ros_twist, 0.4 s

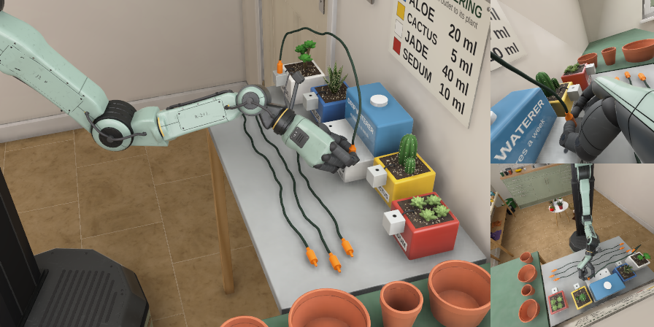R 899 -36 62, 78 25 -58, 32 -95 2, 2, tips 26 40 129, 24 69 130, 8 54 75, -14 52 67. Camera 792 -1160 907, -10 79 -61, 99 9 -5

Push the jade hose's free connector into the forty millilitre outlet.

twist: {linear: {x: 0.003, y: -0.002, z: 0.026}, angular: {x: 0.00, y: 0.00, z: 0.00}}
gripper: {position: 0.004}
thumb: {thumb_x: 0.005, thumb_y: -0.051, thumb_z: 0.026}
index: {index_x: -0.010, index_y: 0.046, index_z: 0.027}
middle: {middle_x: 0.000, middle_y: 0.000, middle_z: 0.000}
ring: {ring_x: 0.000, ring_y: 0.000, ring_z: 0.000}
